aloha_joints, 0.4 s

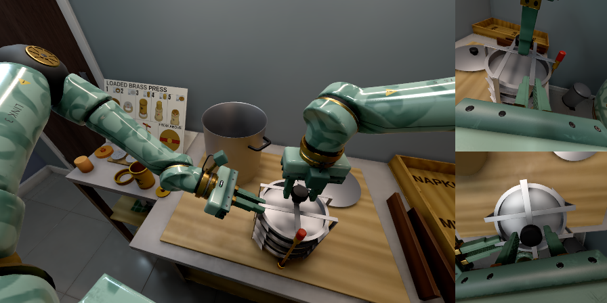R joints 122 13 -117 103 -89 78 42, 417 -34 1055, -1 -1 -100, 25 -97 0, 47. L joints -67 139 33 126 -92 -28 1, 374 46 1020, 15 -93 -34, -99 -16 0, 9. Torso joints 367. Base. Camera 133 31 1409, 68 27 -68, 37 -93 0
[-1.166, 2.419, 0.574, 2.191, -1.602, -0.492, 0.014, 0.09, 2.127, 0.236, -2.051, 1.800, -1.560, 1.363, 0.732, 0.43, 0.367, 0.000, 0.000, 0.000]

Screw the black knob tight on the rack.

[-1.166, 2.417, 0.576, 2.192, -1.595, -0.488, 0.011, 0.00, 2.135, 0.236, -2.057, 1.801, -1.548, 1.351, -0.171, 0.43, 0.367, 0.000, 0.000, 0.000]
